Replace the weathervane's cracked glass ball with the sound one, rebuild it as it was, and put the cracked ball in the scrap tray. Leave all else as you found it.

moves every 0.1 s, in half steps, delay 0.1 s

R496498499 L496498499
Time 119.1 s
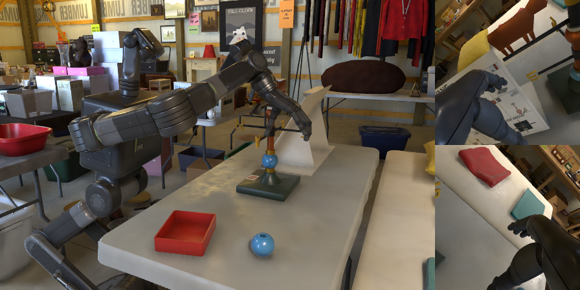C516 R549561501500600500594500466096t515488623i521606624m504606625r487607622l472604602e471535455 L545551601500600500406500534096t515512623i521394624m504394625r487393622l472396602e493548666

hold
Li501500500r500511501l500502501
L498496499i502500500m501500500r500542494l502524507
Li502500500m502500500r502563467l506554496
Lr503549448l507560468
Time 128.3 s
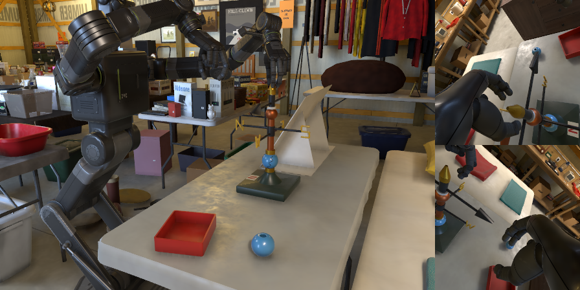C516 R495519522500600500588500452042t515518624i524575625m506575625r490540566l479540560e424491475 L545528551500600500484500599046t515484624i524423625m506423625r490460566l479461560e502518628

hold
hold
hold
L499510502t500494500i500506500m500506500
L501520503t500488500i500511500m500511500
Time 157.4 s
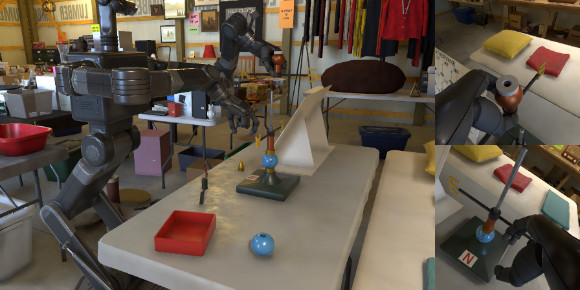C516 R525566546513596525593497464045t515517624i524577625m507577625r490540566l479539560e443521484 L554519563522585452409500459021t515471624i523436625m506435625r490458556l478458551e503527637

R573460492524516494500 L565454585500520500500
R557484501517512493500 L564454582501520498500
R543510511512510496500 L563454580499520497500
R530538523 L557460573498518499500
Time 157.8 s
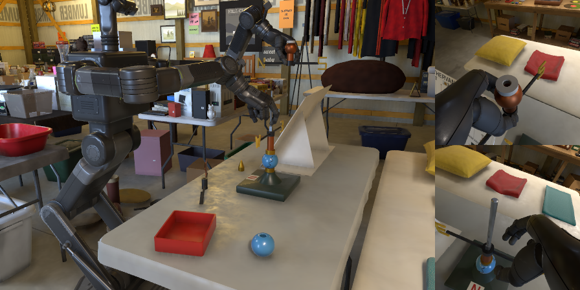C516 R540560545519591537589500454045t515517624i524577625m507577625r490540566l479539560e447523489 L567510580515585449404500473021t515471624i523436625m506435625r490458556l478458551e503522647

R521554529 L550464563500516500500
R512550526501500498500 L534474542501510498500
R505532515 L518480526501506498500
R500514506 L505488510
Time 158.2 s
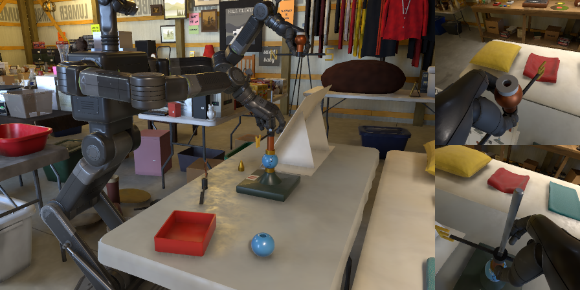C516 R545570551520590539588501453045t515517624i524577625m507577625r490540566l479539560e450528494 L577504591509585448402500482021t515471624i523436625m506435625r490458556l478458551e503517649

R497504501
Lt501480494r500499500
hold
hold
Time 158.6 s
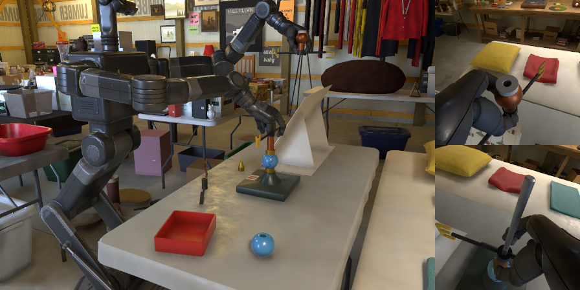C516 R545571551521590539588500453045t515517624i524577625m507577625r490540566l479539560e451528495 L577503592509585448401500483021t515471624i523436625m506435625r490457556l478458551e503516649

hold
hold
R494496498 L495496496
hold
hold
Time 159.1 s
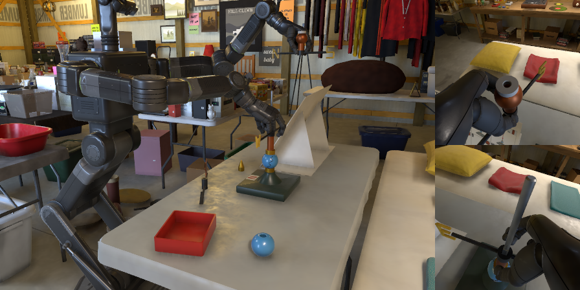C516 R545571551521590539588500453045t515517624i524577625m507577625r490540566l479539560e450528494 L578503592509585448401500483021t515472624i523437625m506435625r490457556l478458551e503517649

hold
Rt500502500i500498500m500498500
Rt500508500i500493500m500492500
Rt500512500i500489500m500489500
Rt500511500i500489500m500489500
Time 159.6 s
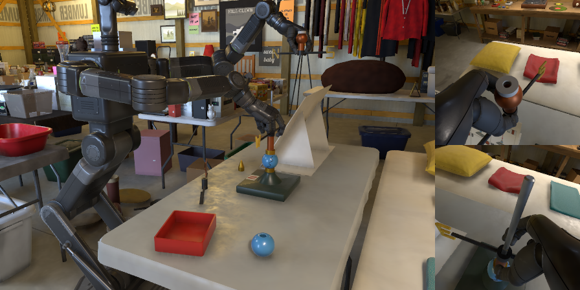C516 R545571551521590539588500453036t515521624i524572625m507572625r490540566l479539560e450528494 L578504592509585448401500483021t515472624i523437625m506435625r490457556l478458551e503517649

Rt500510500i500489500m500488500
Rt500502500i500496500m499500500
Rt501507498i499499499m499498498r500500499l500500499
R496498501t502515495i498496498m499495497r500500497l500500497
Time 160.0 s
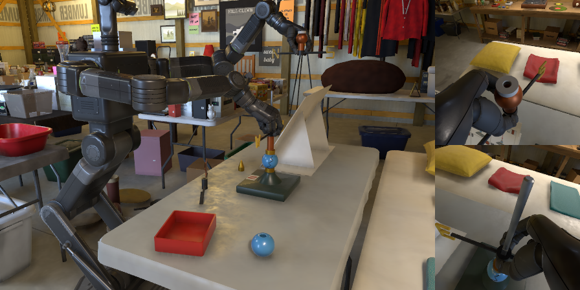C516 R545571551521590539588500453023t515527625i525565626m506565626r490540566l479539560e450528494 L578503592509585448401500483021t515472624i523437625m506435625r490457556l478458551e503517649

Rt502520493i498492497m500491496l501500497
Rr500500497
Rt501519494i498488497m500489496r500500497l501501497
hold
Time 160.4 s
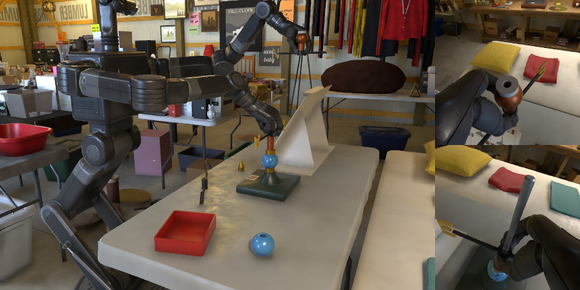C516 R545571551520590539588500453021t516530624i524566625m506565625r490540563l479539556e450528494 L578503592509585448401500483021t515472624i523437625m506435625r490457556l478458551e503517649

Rr500500497l500500498
Ri499489497r500501497l500500498
R498496499
R498486499
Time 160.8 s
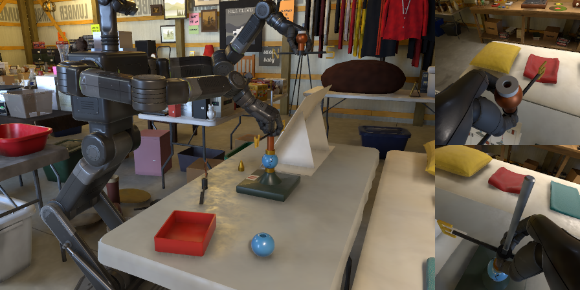C516 R545571551521590539588500453020t515529624i524565625m506564625r490540559l479540553e450528494 L578503592509585448401500483021t515472624i523437625m506435625r490457556l478458551e503517649

R496470499r500501498l500501499
R496444499
R496420499
R498398499r499501499l500501499
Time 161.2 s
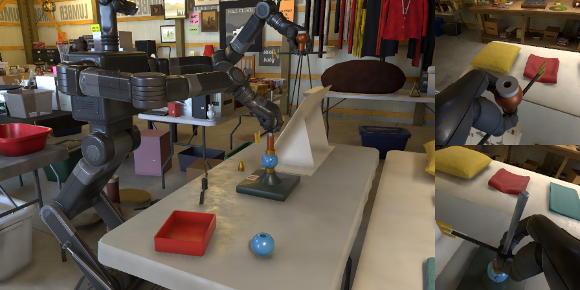C516 R545564551521590539588500453020t515529624i524565625m506564625r490541557l479541552e451523494 L578504592509585448401500483021t515472624i523437625m506435625r490457556l478458551e503517649

R496386501
R496382499
R496384499
R496392499
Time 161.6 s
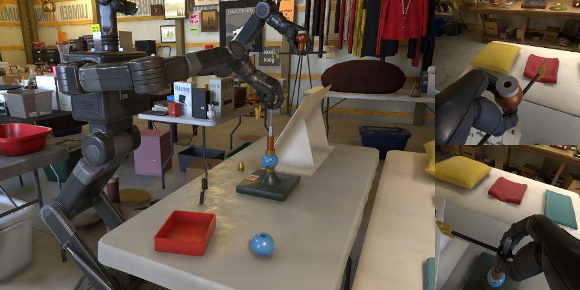C516 R545541551521590539588500453020t515529624i524565625m506564625r490542556l478541551e451511496 L578503592509585448401500483021t515472624i523437625m506435625r490457556l478458551e503517649

R496410499
R496436499
R494462498
R487492495501498498500
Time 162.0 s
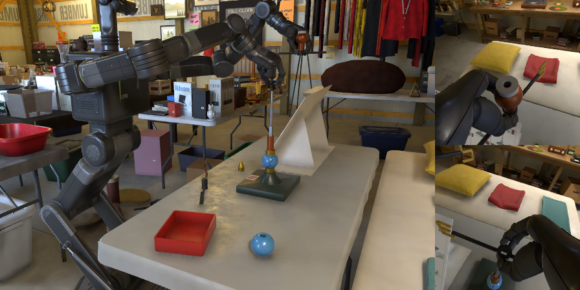C516 R545525552520590539588500453020t515529624i524565625m506564625r490542556l478541551e451504498 L578503592509585448401500483021t515472624i523437625m506435625r490457556l478458551e503517649

R478518490500496500500
R466548483500492500500
R454568481500488500500
R450584480500484500500
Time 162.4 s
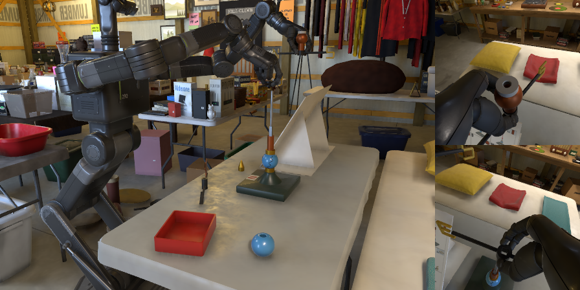C516 R540531550519590539590500456020t515529624i524565625m506564625r490542556l478541551e447509491 L578504592509585448401500483021t515472624i523437625m506435625r490457556l478458551e503517649

R449596482500482500500
R457604484500482500500
R462606486500482500500
R470610489500482500500
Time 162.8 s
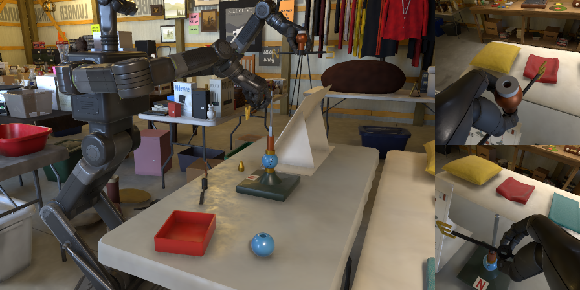C516 R531551546514590541595500468020t515529624i524565625m506564625r490542556l478541551e440522481 L577503592509585448401500483021t515472624i523437625m506435625r490457556l478458551e503517649

R476608491500482500500
R477610492502482501500
R478610490502484501500
R476612489500484500500
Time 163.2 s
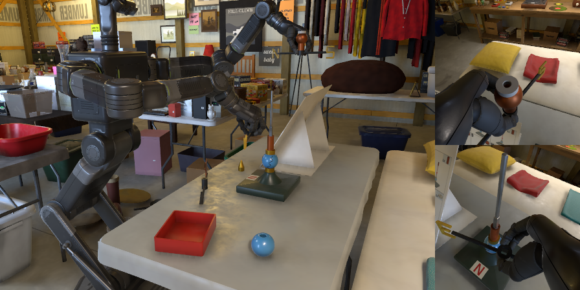C516 R526575545509590543598500480020t515529624i524565625m506564625r490542556l478541551e435534477 L578503592509585448401500483021t515472624i523437625m506435625r490457556l478458551e503517649

R477610492500484500500
R481610493500486500500t501519494i498489496m500491497r500501499
R485606495500490500500
R491590497501494498500
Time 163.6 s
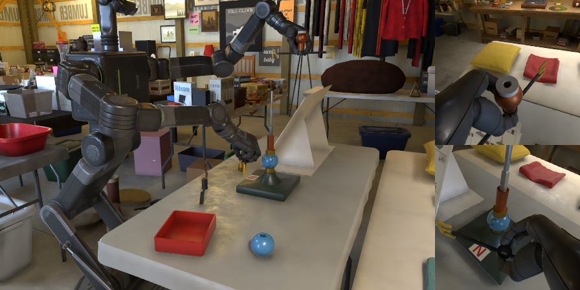C516 R522598543504590544600501490020t515529624i524565625m506564625r490543556l478541551e432545478 L577503592509585448401500483021t515472624i523437625m506435625r490457556l478458551e503517649

R494572498
R498548499
R497530501
hold
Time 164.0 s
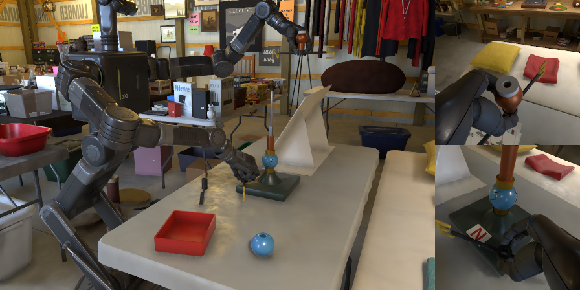C516 R521612543503590544600500492020t514529624i524564625m506565625r490543556l478541551e431551480 L577503592509585448401500483021t515472624i523437625m506435625r490457556l478458551e503517649

Lt502479493m500510496
R498496499
hold
hold
R497498501t501510498i499495499m500495499
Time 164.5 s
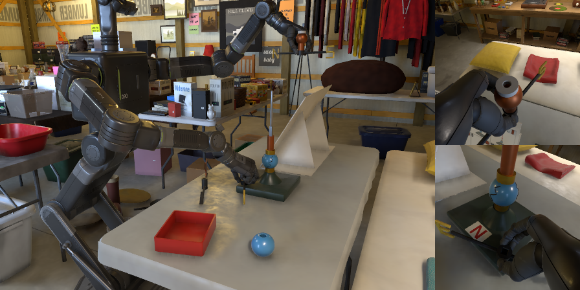C516 R521613543504590544600500492020t514529624i524564625m506564625r490543556l478541551e431551480 L577503592509585448401500483021t515472624i523437625m507435625r490457556l478458551e503517649

R497500501t500499500i500499500m500499500
Ri500501500m500501500
R496498499t500499500i500502500m500502500
R496488492t500499500i500503500m500503500
